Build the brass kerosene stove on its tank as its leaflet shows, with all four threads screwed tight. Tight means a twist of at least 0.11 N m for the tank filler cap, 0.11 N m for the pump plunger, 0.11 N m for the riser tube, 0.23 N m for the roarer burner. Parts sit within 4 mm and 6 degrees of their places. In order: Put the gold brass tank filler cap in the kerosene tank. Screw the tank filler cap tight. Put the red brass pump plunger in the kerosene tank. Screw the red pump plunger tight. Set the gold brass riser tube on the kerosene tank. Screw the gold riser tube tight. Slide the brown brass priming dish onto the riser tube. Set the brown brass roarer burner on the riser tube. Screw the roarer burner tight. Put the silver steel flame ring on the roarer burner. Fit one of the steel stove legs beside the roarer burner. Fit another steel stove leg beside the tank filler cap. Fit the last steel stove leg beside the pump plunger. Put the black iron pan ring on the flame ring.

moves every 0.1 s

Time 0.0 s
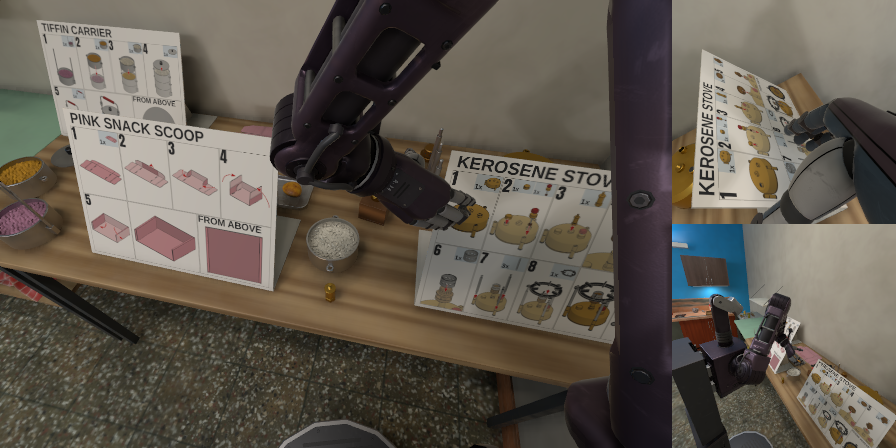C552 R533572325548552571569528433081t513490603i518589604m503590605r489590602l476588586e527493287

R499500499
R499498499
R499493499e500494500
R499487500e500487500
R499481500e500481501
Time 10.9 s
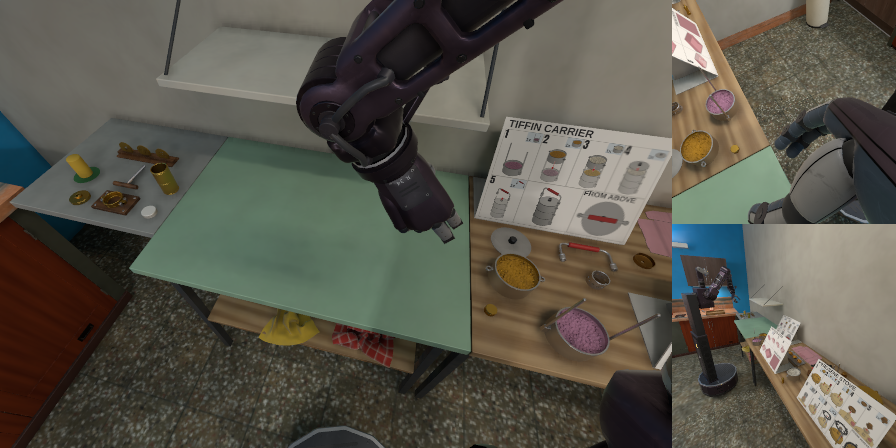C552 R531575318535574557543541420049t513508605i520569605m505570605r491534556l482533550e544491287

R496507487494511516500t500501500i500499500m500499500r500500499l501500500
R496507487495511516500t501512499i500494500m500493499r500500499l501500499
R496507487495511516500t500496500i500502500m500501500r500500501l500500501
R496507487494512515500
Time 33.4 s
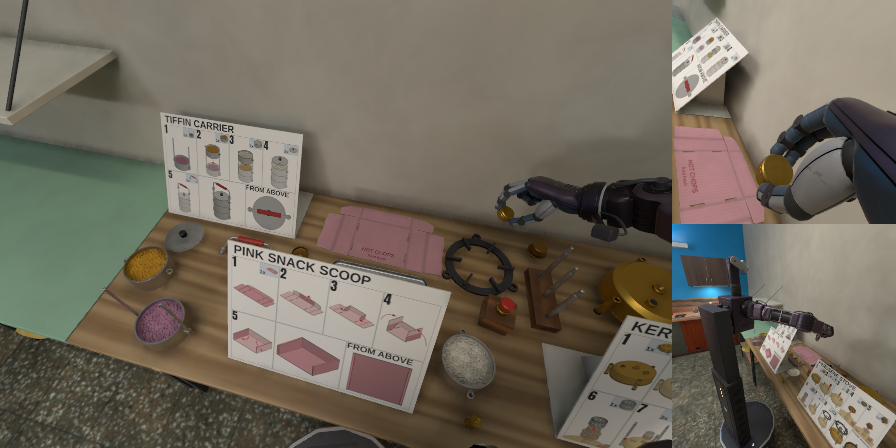C552 R583615348460591513451467580023t514523604i520559605m506558605r492535550l482534545e613558265

B493445500
B494445500
R498499499 B495446500
B495448500
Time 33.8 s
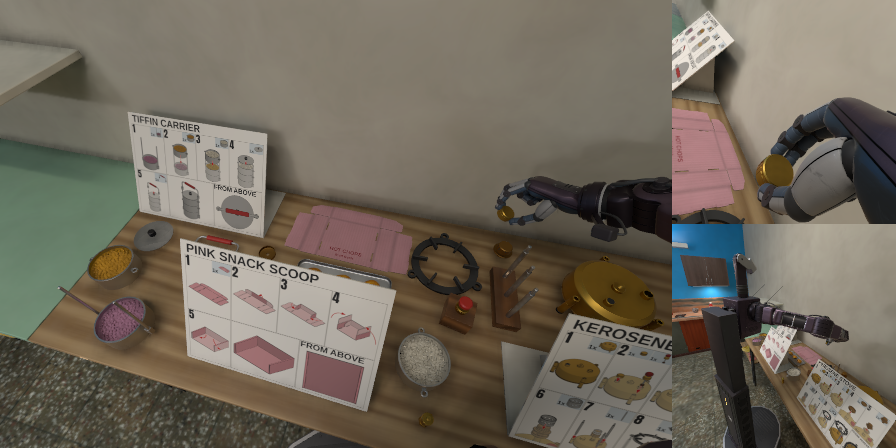C552 R583615348460591513451467580023t513523604i520559605m506558605r492535550l482534545e613558265

B494449500
B494451501
B495453501
B495455500
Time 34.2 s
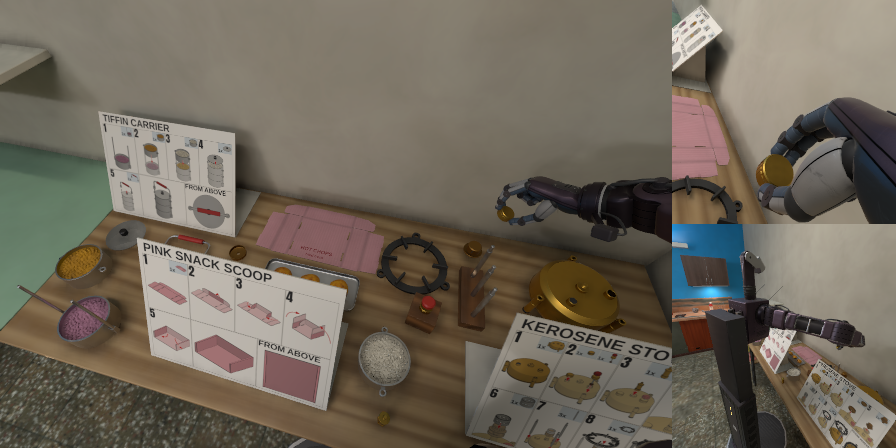C552 R583615348460591513451467580023t513523604i520559605m506558605r492535550l482534545e613558265

B495457500
B495457500
B496460500
B496462500
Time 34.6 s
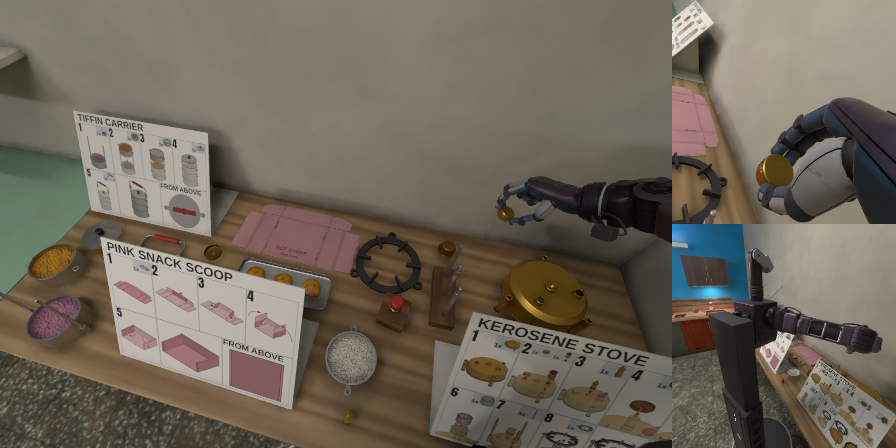C552 R583615348460591513451467580023t513523604i520559605m506558605r492535550l482534545e613558265

B496464500
B496467500
B497469500
B497471500
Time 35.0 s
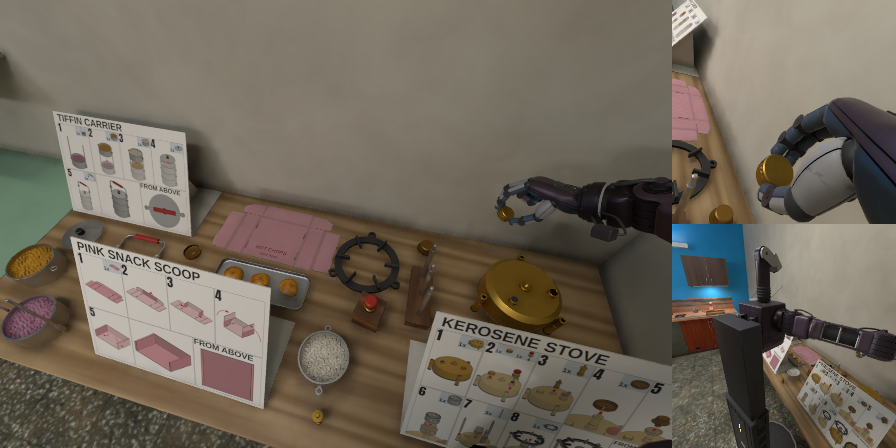C552 R583615348460591513451467580023t513523604i520559605m506558605r492535550l482534545e612558265

B497473500
B497476500
B498478500
B498481500
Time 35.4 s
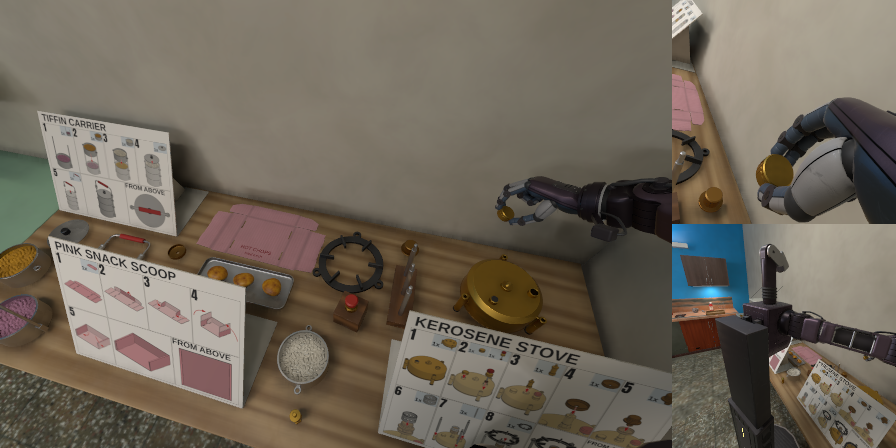C552 R583616348460591513451467580023t513523604i520559605m506558605r492535550l482534545e612558265

B498483500
Rt499504499i500499500 B498486500
B499489500
B499491500
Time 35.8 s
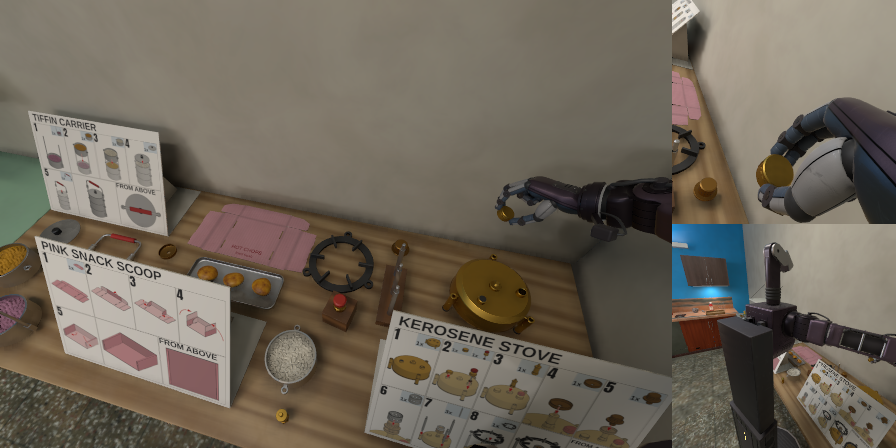C552 R583616348460591513451467580023t513523604i520559605m506558605r492535550l482534545e612558265

B499493500
B499496500
hold
hold
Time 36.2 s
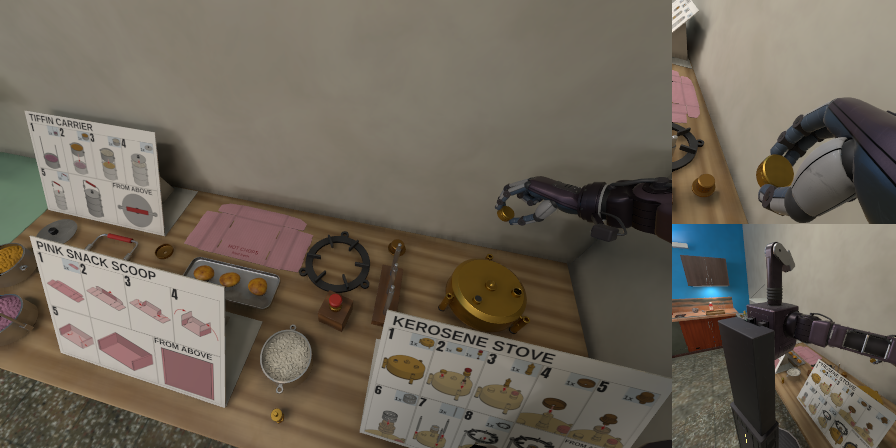C552 R583616348460591513451467580023t513523604i520559605m506558605r492535550l482534545e612558265

hold
hold
hold
R499507496499497498500
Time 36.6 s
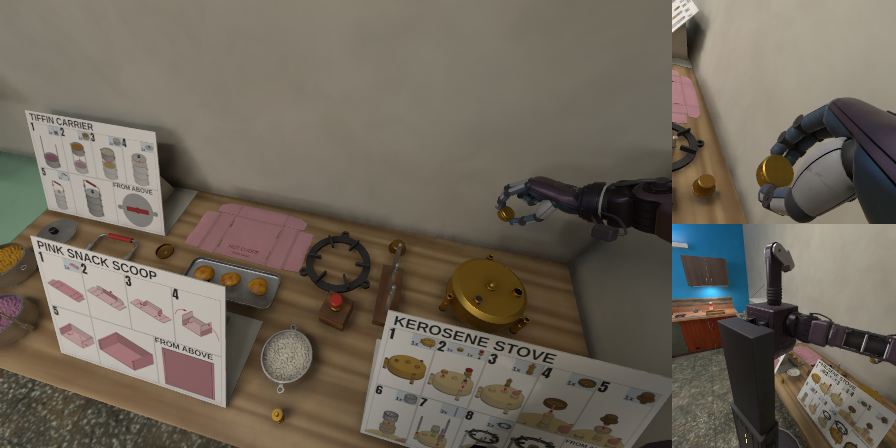C552 R583615348460591513451467580023t513523604i520559605m506558605r492535550l482534545e613558265

R498515491497493496500
R497526486496489494500
R497534482495487493500
R496539479494486493500
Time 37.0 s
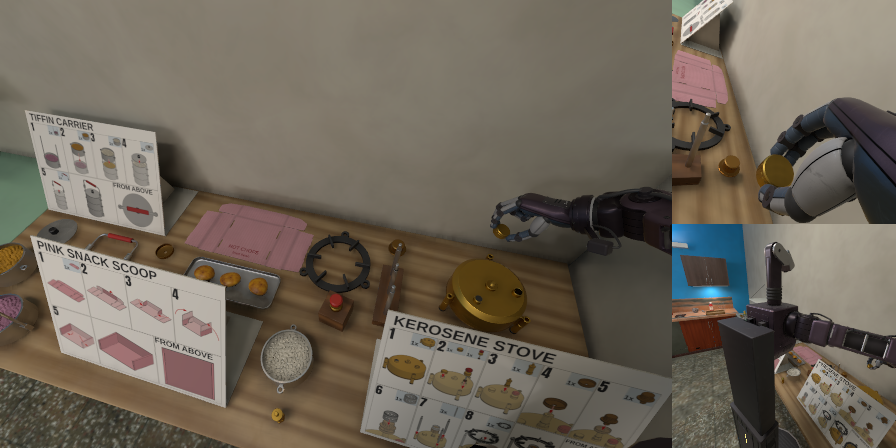C552 R583626343466594503438475574023t513523604i520559605m506558605r492535550l482534545e612560268

R496540478494485493500
R496539478494485492500
R496537479494486492500
R495537480494486492500t501506499i500498500m499497499
